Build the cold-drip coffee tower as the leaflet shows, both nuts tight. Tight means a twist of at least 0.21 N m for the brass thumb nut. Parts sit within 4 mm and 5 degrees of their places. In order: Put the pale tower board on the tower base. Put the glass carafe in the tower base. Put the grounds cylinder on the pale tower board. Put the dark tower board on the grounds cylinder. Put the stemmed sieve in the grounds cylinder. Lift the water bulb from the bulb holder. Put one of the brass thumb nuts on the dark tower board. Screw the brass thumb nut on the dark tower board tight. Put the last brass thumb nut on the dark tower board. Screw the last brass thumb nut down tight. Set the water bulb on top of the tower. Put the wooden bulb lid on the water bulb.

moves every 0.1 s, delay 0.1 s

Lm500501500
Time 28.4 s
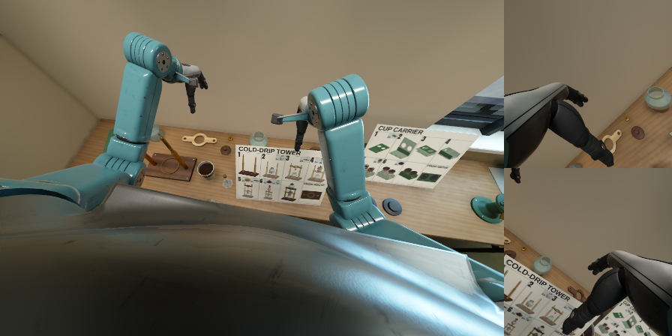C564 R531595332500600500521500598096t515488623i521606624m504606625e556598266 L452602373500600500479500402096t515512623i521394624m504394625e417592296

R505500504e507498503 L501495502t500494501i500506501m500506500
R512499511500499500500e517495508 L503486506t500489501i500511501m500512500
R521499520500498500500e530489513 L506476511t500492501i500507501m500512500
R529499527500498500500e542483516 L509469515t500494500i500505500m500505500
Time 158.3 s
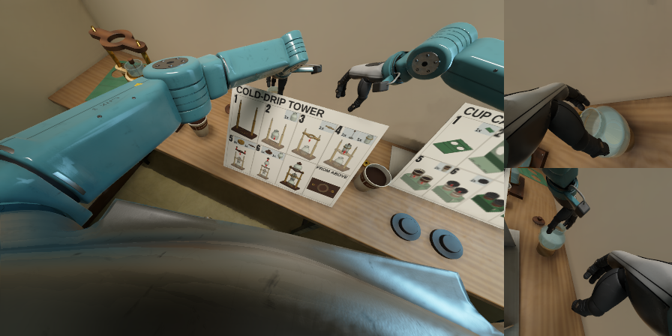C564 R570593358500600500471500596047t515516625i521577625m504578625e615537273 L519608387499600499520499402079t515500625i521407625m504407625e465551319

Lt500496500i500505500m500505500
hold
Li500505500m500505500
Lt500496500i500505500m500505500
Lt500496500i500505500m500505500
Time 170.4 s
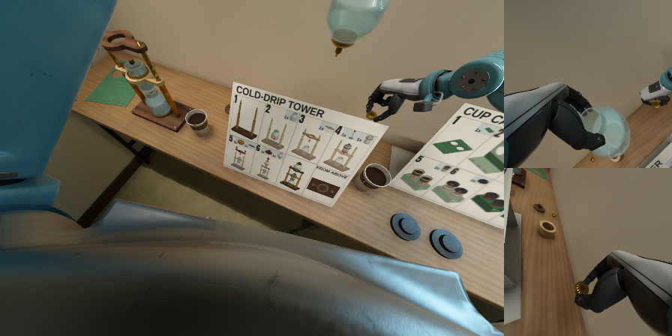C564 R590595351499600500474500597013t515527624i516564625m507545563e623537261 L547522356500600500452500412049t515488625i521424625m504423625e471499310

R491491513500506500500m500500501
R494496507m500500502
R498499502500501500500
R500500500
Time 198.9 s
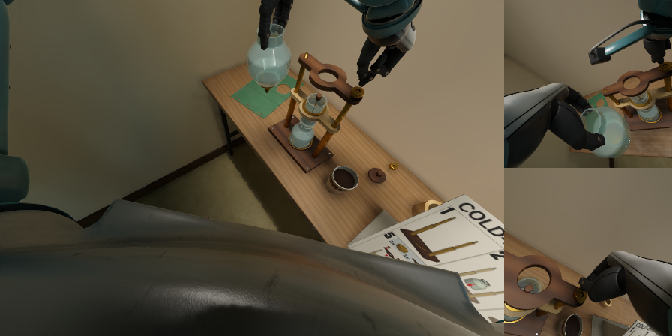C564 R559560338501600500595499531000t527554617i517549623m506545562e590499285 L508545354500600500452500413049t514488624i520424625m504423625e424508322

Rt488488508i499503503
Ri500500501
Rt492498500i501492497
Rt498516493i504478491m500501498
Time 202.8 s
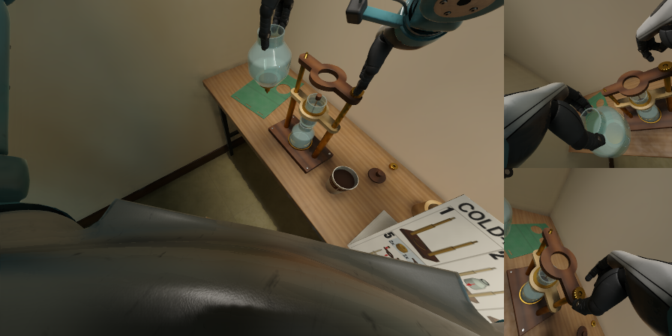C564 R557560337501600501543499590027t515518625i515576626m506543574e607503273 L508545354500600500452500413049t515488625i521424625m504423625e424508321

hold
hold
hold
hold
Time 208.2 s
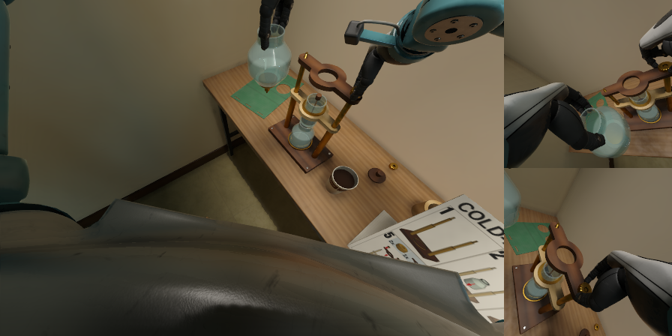C564 R557566337500600500541500591013t516529624i515569626m507545563e608505273 L508545354500600500452500413049t515488625i521424625m504423625e424508322

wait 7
Rt499530488
hold
hold
hold
hold
hold
hold
R498499501500500500500
R498499502500507500500t498530488
R499499502499513501500
R499499502499510501500
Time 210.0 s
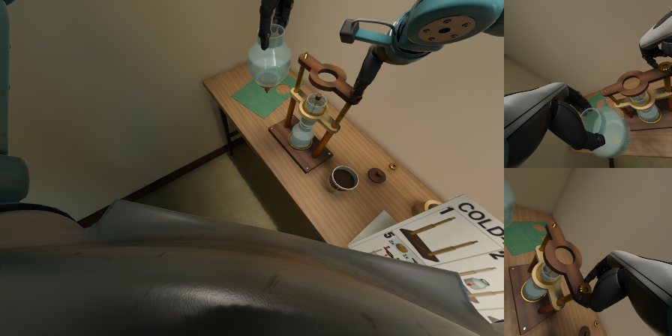C564 R557566337500600500550500587013t514529624i516569626m507545563e605504275 L508545354500600500452500413049t515488625i521424625m504423625e424508322

Rt501530488
Rt503530488
hold
hold
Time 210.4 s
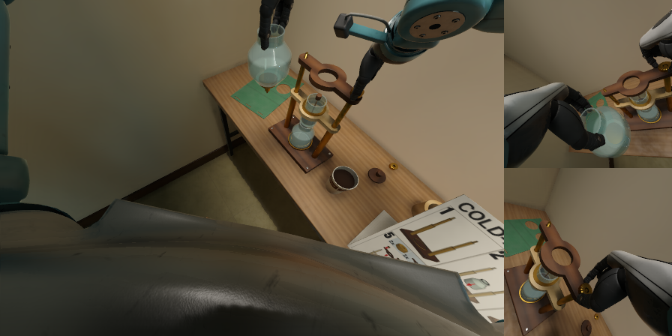C564 R557566337500600500553500585013t513529624i516569626m507545563e605504276 L508545354500600500452500413049t515488625i521424625m504423625e424508322

hold
Rt502517495i502481494
Rt500502500i500498500
Rt500499500i500501500
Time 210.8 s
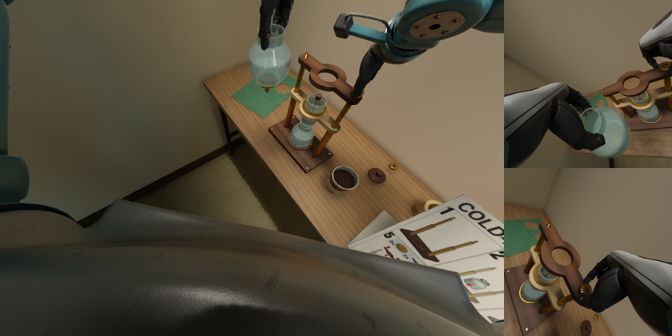C564 R557566337500600500553500585014t513528624i516569626m507545563e605504276 L508545354500600500452500413049t515488625i521424625m504423625e424508322

Rt500499500i501502500
Rt500499500i501503500
Rt500498500i500504500
Rt501491500i499507500m500499504
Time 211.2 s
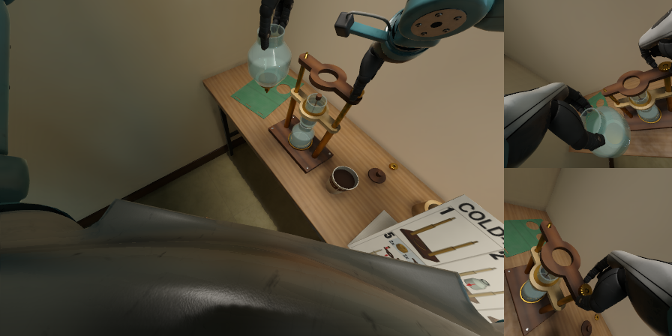C564 R557565337499600499552501585019t512525625i516572626m507545563e605504276 L508545354500600500452500413049t515488625i521424625m504423625e424508321

Rt502490500i499504500m500499506
Rt502494500m500500506
Rt501499500m500500506
Rt501501500m500500505
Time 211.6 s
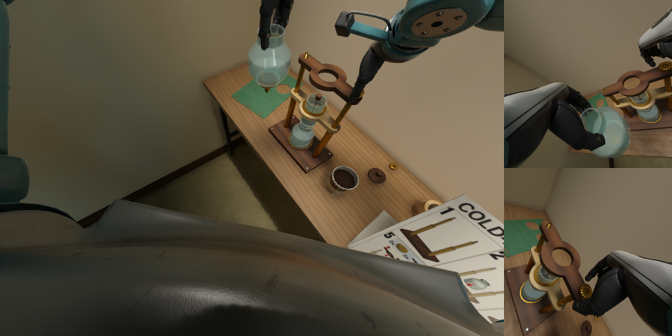C564 R557565337499600499552501585028t514517625i516576626m507544570e605504276 L508545354500600500452500413049t515488625i521424625m504423625e424508321

Rm500499504
hold
hold
R500500499500496500500 Lt502480497m500508498
R499500499500492500500
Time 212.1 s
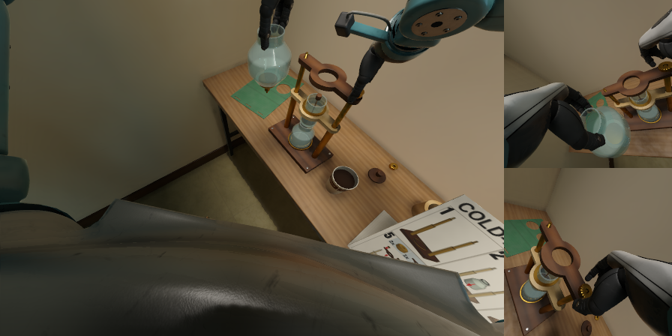C564 R557565337499600499552501585027t515518625i516576626m507543574e605504275 L508545354500600500452500413049t515488625i521424625m504423625e424508321

R499500500501490500500
R499500500501491500500
R499500500500494500500
hold
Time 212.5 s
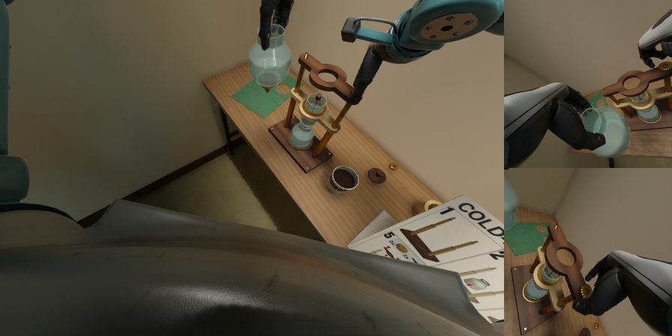C564 R557565337500600500541500591027t515518625i516576626m507543574e607505273 L508545354500600500452500413049t516488625i521424625m504423625e424508321

R500500500
hold
hold
Rt500505500i499494500
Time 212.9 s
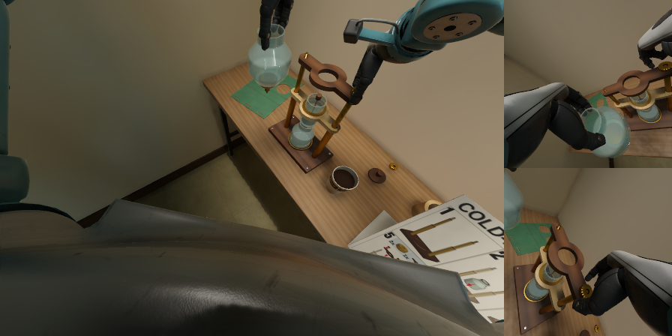C564 R557565337500600500539500592027t515518625i516576626m507543574e608505273 L508545354500600500452500413049t516488625i521424625m504423625e424508321

Lt500480497
Rt500505500i500493500
Rt500505500i500493500
Rt500505500i500498500m499500501
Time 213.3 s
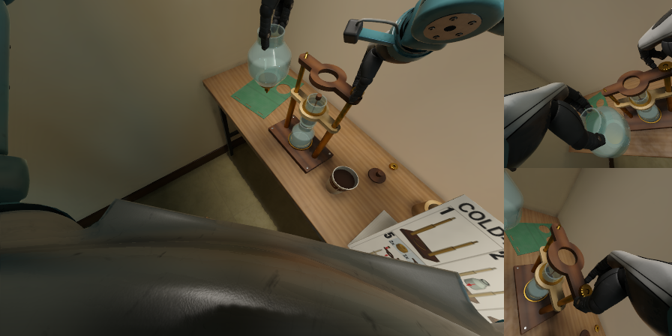C564 R557565337500600500540500592019t515523625i515571626m507543574e608505273 L508545354500600500452500413049t515488625i521424625m504423625e424508321

Rt500505500i500498499
Rt500502500
Rt501507498i502487497m500500499
Rt502518494i504476493m500500497
Rt503528489i506466487
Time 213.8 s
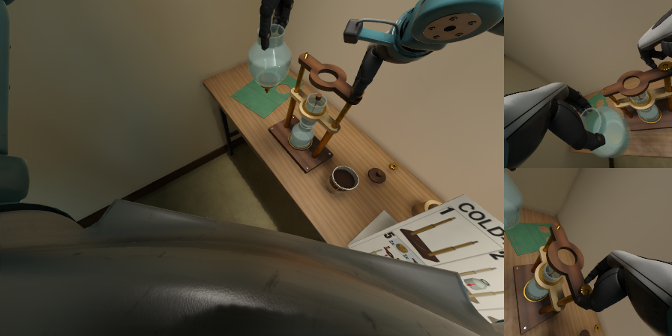C564 R557565337500600500540500592015t516527624i515570626m506543573e608505273 L508545354500600500452500413049t515488625i521424625m504423625e424508321

Rt502531488i506464486m500500497
Rt501530488m500500497
Rm500500497
Rm500500497
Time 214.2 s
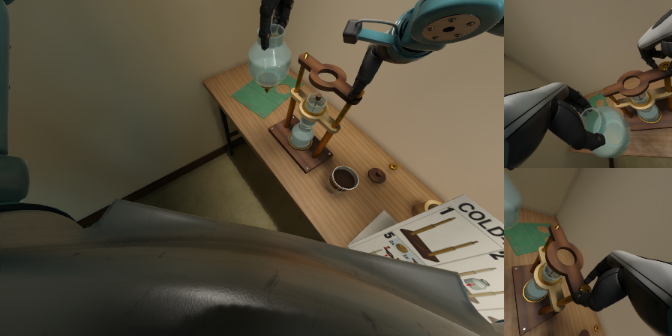C564 R557565337500600500540500591011t520530624i514569626m506544569e607505274 L508545354500600500452500413049t515488625i521424625m504423625e424508321

Ri507465485m500500497
Rm500500497
Rt499527489m500500497
Rm500500497
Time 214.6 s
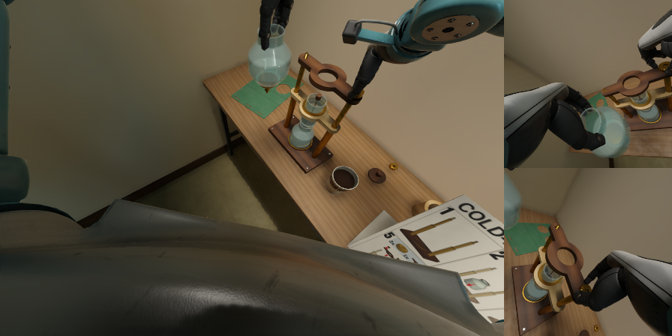C564 R557565337500600500540500591011t520531623i514569626m506544566e607505274 L508545354500600500452500413049t515488625i521424625m504423625e424508321

Rm500501498
Rm500501498
Rm500501499
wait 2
Lt499480497m501508498
hold
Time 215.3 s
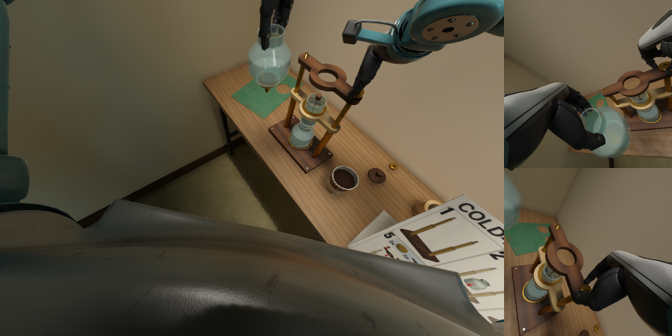C564 R557565337500600500540500591011t521531623i514569626m506545563e607505274 L508545354500600500452500413049t515488625i521424625m504423625e424508321

hold
hold
hold
hold
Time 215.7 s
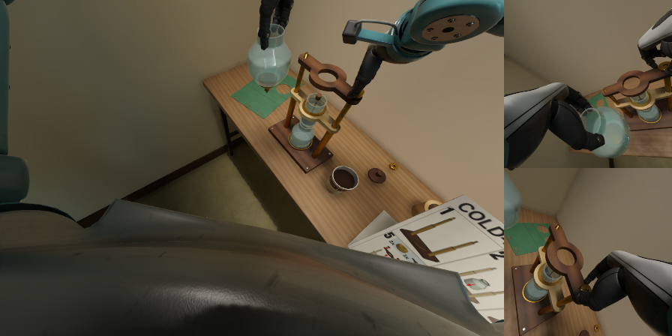C564 R557565337500600500540500591011t521531623i514569626m506545563e607505274 L508545354500600500452500413049t514487624i521424625m504423625e424508321

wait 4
Lt502481497
hold
hold
hold
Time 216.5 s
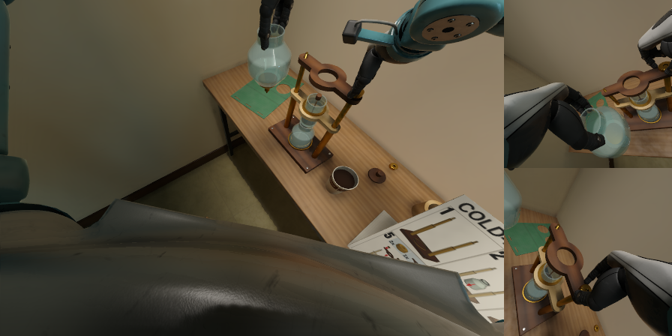C564 R557565337500600500540500591011t521531623i514569626m506545563e607505274 L508545354500600500452500413049t515488624i521424625m504423625e424508321

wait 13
R499500499
hold
hold
hold
hold
R500500499500507501500
R500500499500514500500
R500500499499511500500e491494506
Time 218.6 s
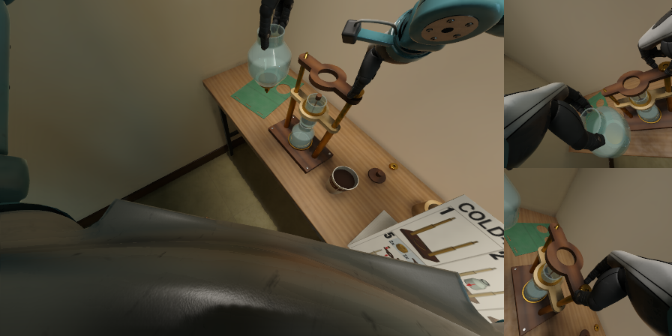C564 R557565337500600501547499588010t521531623i514568626m506545563e605505275 L508545354500600500452500413049t515488624i521424625m504423625e424508321

hold
hold
hold
hold
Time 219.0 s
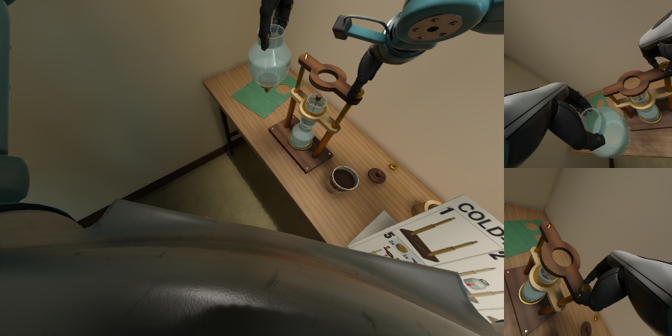C564 R557566337500600501552499585010t520531623i514567626m506545563e604504276 L508546354500600500452500413049t515488624i521424625m504423625e424508321

R500500499499501501500
R501500500499508501500
R501500500499514500500t500527489
R501500500500511500500i506467486
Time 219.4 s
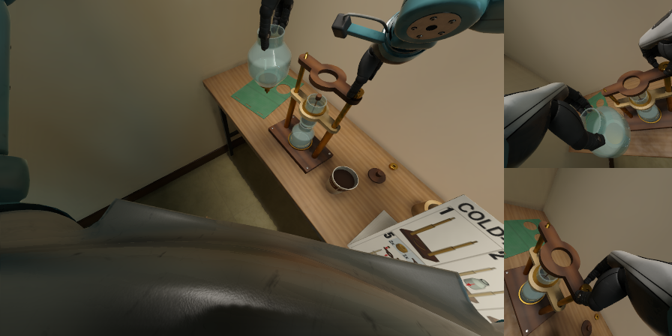C564 R557566337500600500559500581010t519531623i515566626m506545563e602503278 L508546354500600500452500413049t515488624i521424625m504423625e424508322

Ri506468486
Rt495521491i506469486
hold
hold
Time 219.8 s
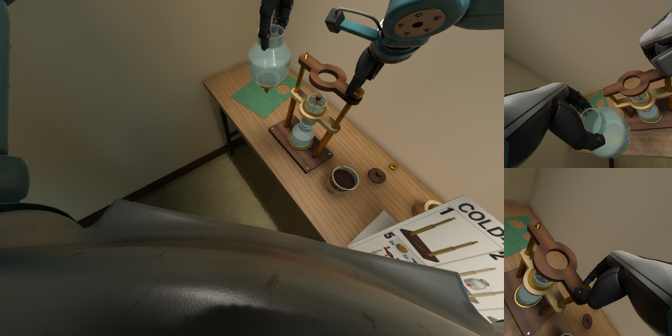C564 R557566338500600501565499576004t524536622i515564626m506545563e601503278 L508546354500600500452500413049t515488624i521424625m504423625e424508321

R500500499500500500500
hold
hold
hold
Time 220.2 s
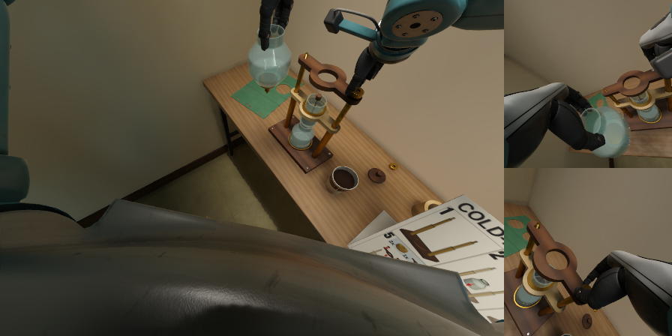C564 R557566338501600501565499576004t523536622i515564626m506545563e601503279 L508546354500600500452500413049t515488624i521424625m504423625e424508321

R500500499500500500500
hold
Rt493521491
hold
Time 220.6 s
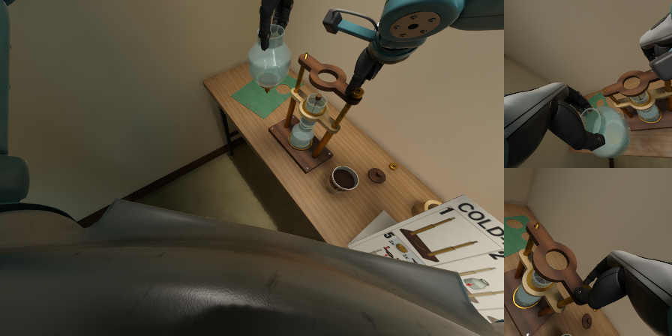C564 R557566338501600502566498575004t524536622i515564625m506545563e601503279 L508546354500600500452500413049t515488624i521424625m504423625e424508321

Rt496515494i504477491
Rt498505498i501493498
Rt500499500i500501500
Rt500499500i500501500
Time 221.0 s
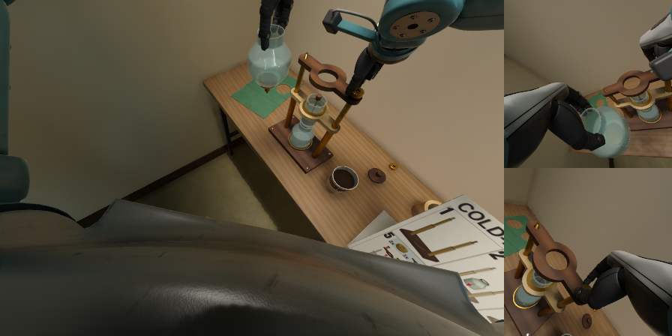C564 R557566338501600501566498575005t523535622i515565626m506545563e601503279 L508546354500600500452500413049t515488624i521424625m504423625e424508321

Rt500498500i500502500
Rt500498500i500503500
Rt498492501i500506500m500500502
Rt494485502i500509500m500499505
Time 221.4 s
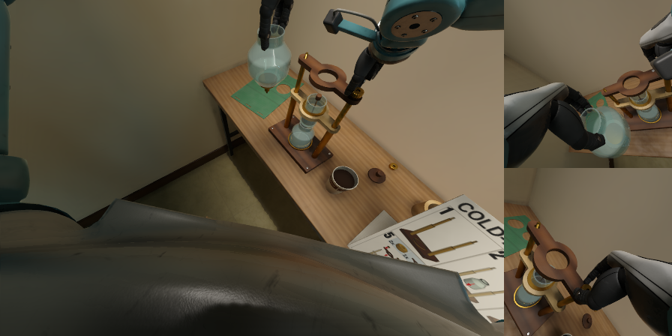C564 R557566338501600501565499576009t524533622i515568626m506545563e601503279 L508546354500600500452500413049t515488624i521424625m504423625e424508321

Rt492486502i500507500m500500506
Rt494492501m500500506
Rm500500506
Rm500499505
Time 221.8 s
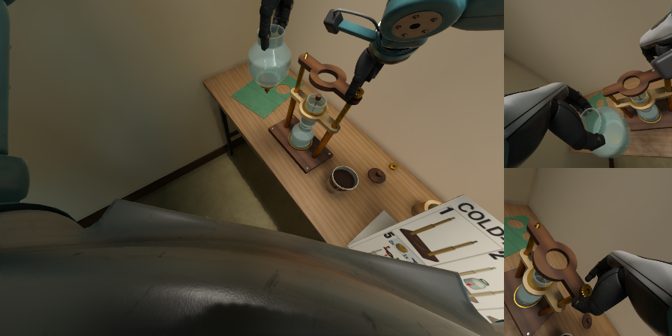C564 R557566338501600501565499576026t516519624i515575626m506544570e601503279 L508546354500600500452500413049t515488624i521424625m504423625e424508321

Rt499500500
Rt499500500
hold
hold
R500500499499494501500
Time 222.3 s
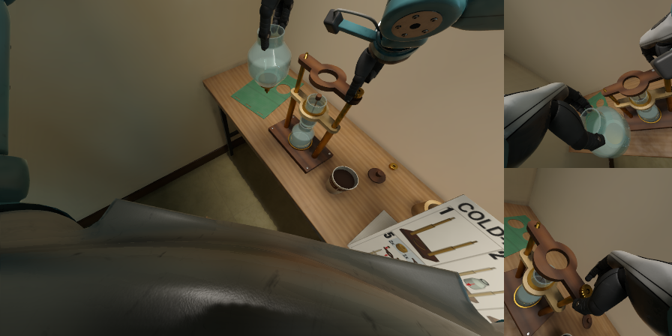C564 R557566338501600501565499576026t515518624i515576626m506543574e601503279 L508546354500600500452500413049t515488624i521424625m504423625e424508321

R501499498499488501500
R501499498499486501500
R500500499500487500500
R499501499500487500500
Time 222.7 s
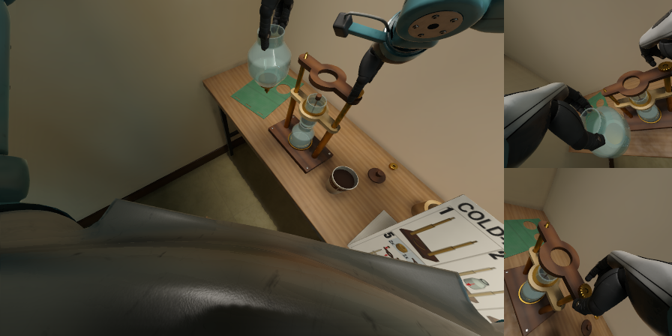C564 R557566337500600500550500586026t515518624i515576626m506543574e605505276 L508546354500600500452500413049t515488624i521424625m504423625e424508322

R499500499500488500500
R500500500500492500500
R500500500
hold
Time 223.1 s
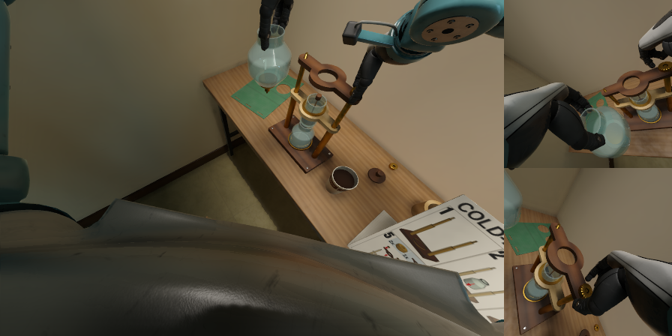C564 R557566337500600500540500592026t515518624i515576626m506543574e608506274 L508546354500600500452500413049t515488624i521424625m504423625e424508322

hold
Rt500505500i500494500
hold
Rt500505500i500494500
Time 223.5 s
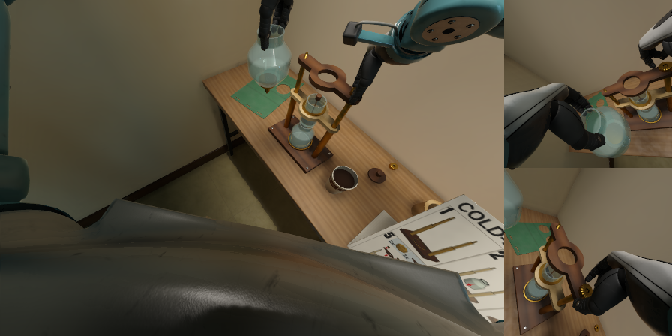C564 R557566337500600500540500592021t515522624i515572626m506543574e608506274 L508546354500600500452500413049t515488624i521424625m504423625e424508322

Rt500504500i500494500
Rt500504500i500498500
Rt499504500
Rt499504500
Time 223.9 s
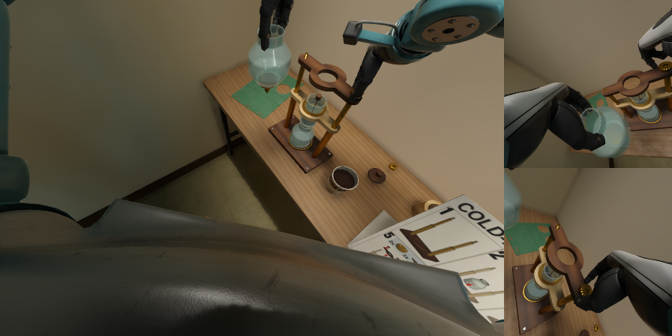C564 R557566337500600500540500592016t515526625i515571626m506543574e608506274 L508546354500600500452500413049t515488624i521424625m504423625e424508322

Rt500503499i501493499
Rt501512497i502483496m500500498
Rt502523492i504473491m500500497
Rt503531488i506465486m500500497
Ri506466486m500500497
Ri507465485m500500497
Rt502530488m500500497
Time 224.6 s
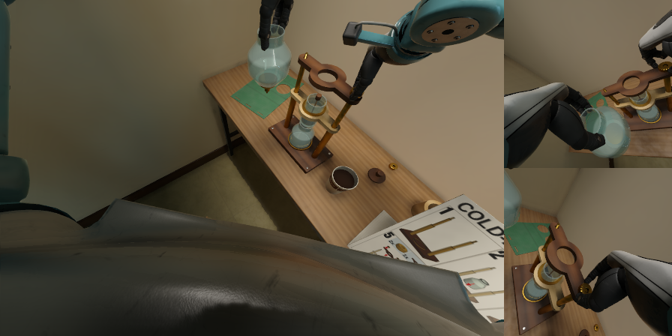C564 R557566337500600500540500591013t516529624i514569626m506543570e608506274 L508546354500600500452500413049t515488624i521424625m504423625e424508322

Rm500500497
Rm500500497
Rm500500497
Rm500500497
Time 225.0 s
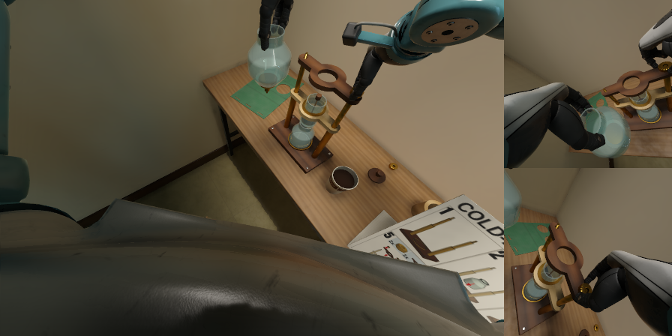C564 R557566337500600500541499591013t516529624i514569626m507543566e608506274 L508546354500600500452500413049t515488624i521424625m504423625e424508322

Rm500501498
Rm500501498
Rt501530488m500501499
Rm500501499
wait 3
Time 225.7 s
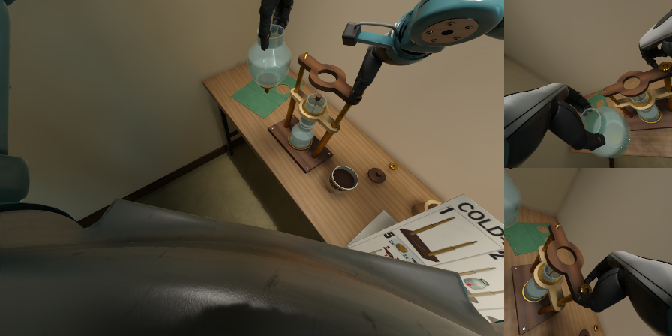C564 R557566337500600500541500591014t515529624i514569626m507545563e608506274 L508546354500600500452500413049t515488624i521424625m504423625e424508321

hold
hold
hold
hold
Rt500530488
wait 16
Ri507464485
hold
hold
hold
hold
R499499500
Rt500530488
hold
hold
R499499500500500501500
R499499501500507501500t500529488
R499499501500513500500e490493507
R499499501499510500500
Rt502530488
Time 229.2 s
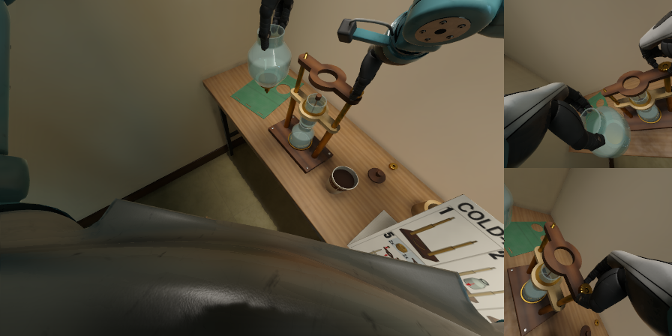C564 R557566337500600501551499586013t514529624i514568626m507545562e605504276 L508546354500600500452500413049t515488624i521424625m504423625e424508322

hold
Ri506466485
hold
hold
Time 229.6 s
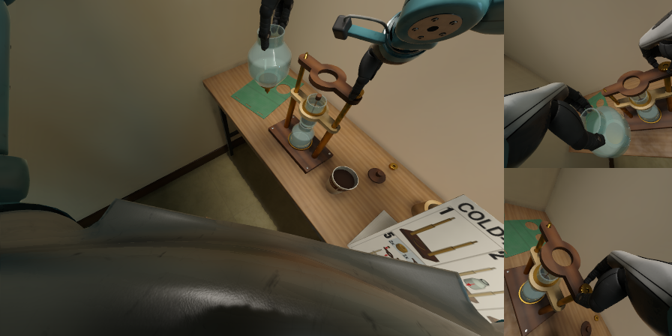C564 R557566337500600500553500585013t515529624i515567626m507545562e604504276 L508546354500600500452500413049t515488624i521424625m504423625e424508321

R500499500
hold
hold
hold
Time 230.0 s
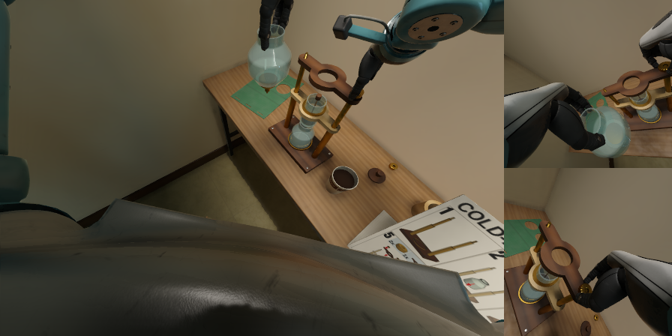C564 R557566337500600500553500585013t516529624i516567626m507545562e604504276 L508546354500600500452500413049t515488624i521424625m504423625e424508322

hold
hold
Rt499525491i504471488
Rt500511497i502487496
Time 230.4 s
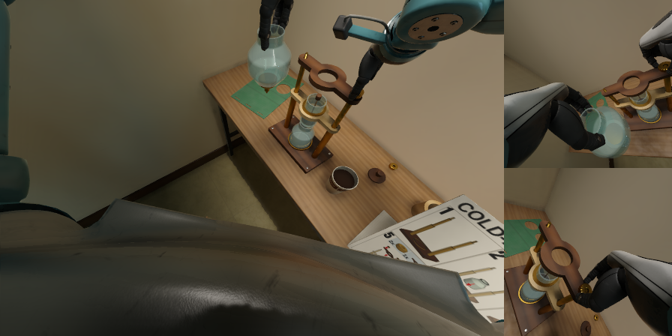C564 R557566337500600500553500585013t516529624i516567626m507545562e604504276 L508546354500600500452500413049t515488624i521424625m504423625e424508322

R499499500500499501500t499500500i499500500
Rt499499500i499501500
Rt500498500i500502500
Rt500498500i500503500
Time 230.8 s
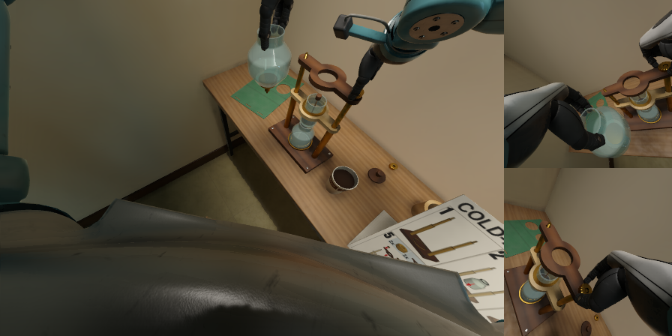C564 R557565337500600500552500585015t516527624i515569626m507545562e605504276 L508546354500600500452500413049t515488624i521424625m504423625e424508321

Rt500495500i500505500m500500501
Rt500492500i500507500m500499505
Rt500493500i500505499m500499506
Ri500502499m500500506
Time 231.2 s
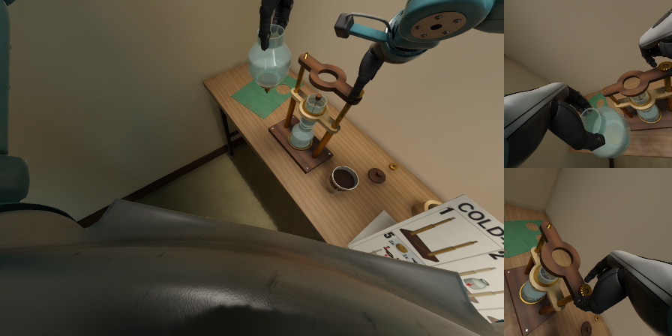C564 R557565337500600500552500585024t516521624i515575626m507544565e605504276 L508546354500600500452500413049t515488624i521424625m504423625e424508321

Rm500500506 Lt502480498i499513498
Rm500499505
Rm500499504
hold
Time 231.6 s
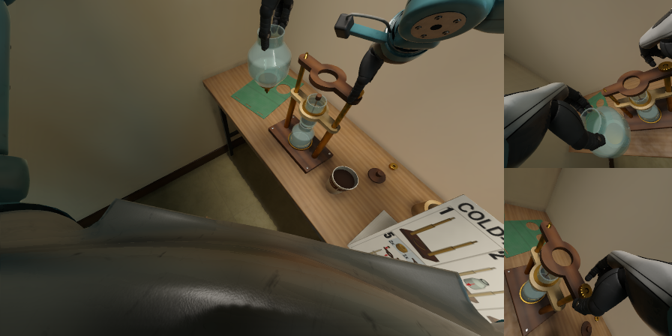C564 R557565337500600500552500585026t516518624i515576625m507544573e605504276 L508546354500600500452500413049t516488625i521424626m504423625e424508321

R500499500t499500500
R502499499500494500500
R504499498500487500500
R504500497500488500500
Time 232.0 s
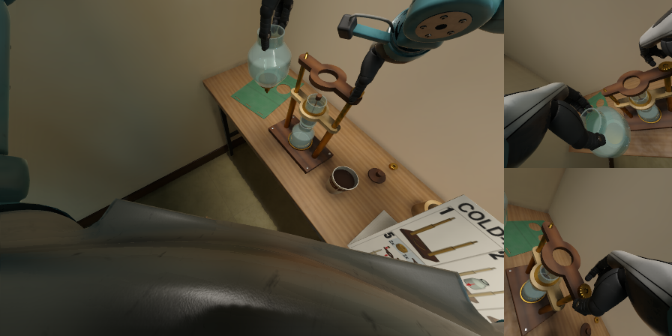C564 R558565337500600500544500590026t515518624i515576625m507543574e607505273 L508546354500600500452500413049t516488625i521424626m504423625e424508321

R502500498500494500500
R500500500
hold
hold
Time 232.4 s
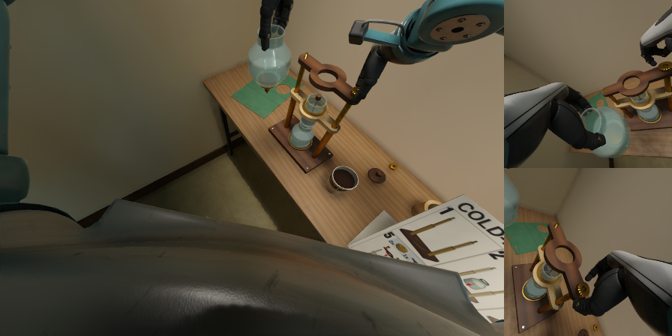C564 R558565336500600500540500592026t515518624i515576625m507543574e609505272 L508546354500600500452500413049t516488625i521424626m504423625e424508321

hold
Rt500504500i499496500
Rt500505500 Lt500480497
Ri500496500
